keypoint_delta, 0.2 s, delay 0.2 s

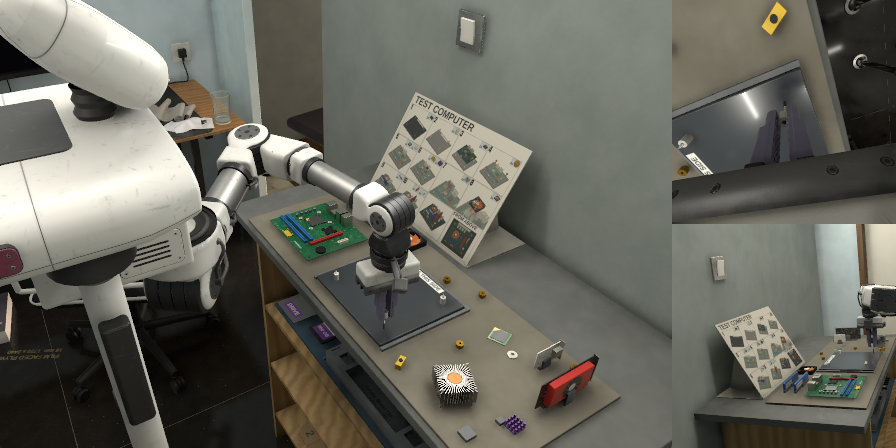R 93 763 850, -1 100 0, -92 0 -38, 10. Base. Camera 827, 0 55 84, 100 0 0

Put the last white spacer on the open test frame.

R500509497496500499504500503 B500500500
